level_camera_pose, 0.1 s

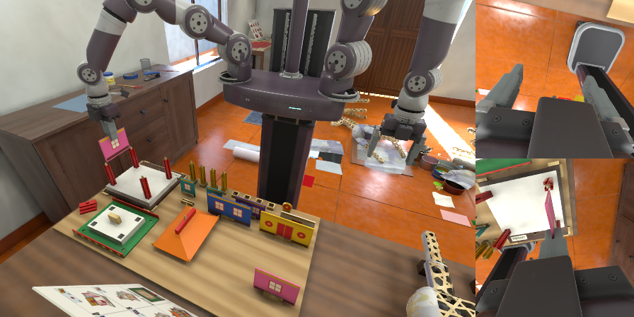R -446 429 741, 0 100 0, -91 0 42, 2. L 459 401 587, 0 100 -1, -91 1 41, 94. Base. Camera 1384, 1 58 82, 100 -1 0
R388607435500600500409500542002 L615600397500600499409501541094 B500500500

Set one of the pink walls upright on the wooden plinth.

R389609435500600500409500541000
